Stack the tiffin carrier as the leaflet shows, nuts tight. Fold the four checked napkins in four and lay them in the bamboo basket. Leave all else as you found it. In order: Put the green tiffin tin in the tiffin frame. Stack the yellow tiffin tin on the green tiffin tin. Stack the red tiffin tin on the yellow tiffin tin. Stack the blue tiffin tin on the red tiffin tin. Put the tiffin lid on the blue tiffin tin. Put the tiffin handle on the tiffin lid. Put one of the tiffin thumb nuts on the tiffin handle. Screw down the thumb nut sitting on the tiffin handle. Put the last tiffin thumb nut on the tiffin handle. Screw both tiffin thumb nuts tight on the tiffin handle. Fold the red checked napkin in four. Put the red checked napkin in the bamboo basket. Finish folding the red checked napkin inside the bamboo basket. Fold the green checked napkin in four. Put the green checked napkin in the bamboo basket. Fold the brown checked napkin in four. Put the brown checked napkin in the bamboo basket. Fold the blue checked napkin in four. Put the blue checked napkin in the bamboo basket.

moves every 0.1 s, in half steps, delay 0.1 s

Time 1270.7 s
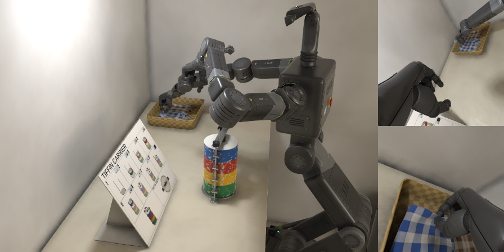C526 R469723752492599510419487557000t516541622i518556624m506545563r490543556l478542551e567656721 L507642627495600507556509418018t515476624i515430625m507456574r490460566l478461560e531622529

Rt499479502i497518501m500499507r500497507l501497506
Rt500476502i498521502r500498508l501498507
Rt500484501i499514501m500500502
Rm500500502r500500502
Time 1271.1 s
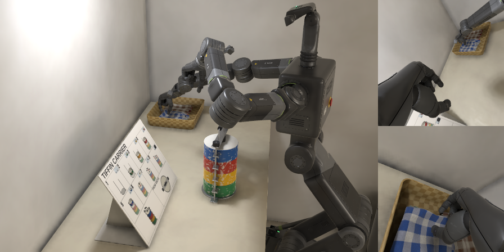C526 R469723752492599510419487557025t515519624i515575625m506544570r490540565l479539558e567656721 L507642627495600507556509418018t515476624i515430625m507456574r490460566l478461560e531622529

Rt500499500m500500504r500500501l500500501
Rr500500501
hold
hold
hold
